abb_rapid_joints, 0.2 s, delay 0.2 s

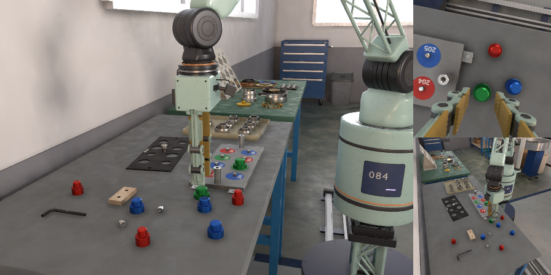R joints 39 37 105 0 39 46, 608 -476 872, -2 1 -100, 100 9 -1, 48. Torso joints 37. Base. Camera 1432 -188 1218, -91 -30 -29, -31 95 -1
MoveAbsJ [39.3,37.4,104.8,-0.4,38.8,45.9], vmax, fine, tool0;
g_MoveTo 48.0;
Set_torso [37.2];
Set_base [0.0,0.0,0.0];

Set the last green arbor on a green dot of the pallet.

MoveAbsJ [39.5,37.5,105.6,0.1,36.9,45.3], vmax, fine, tool0;
Set_base [0.1,0.0,0.0];
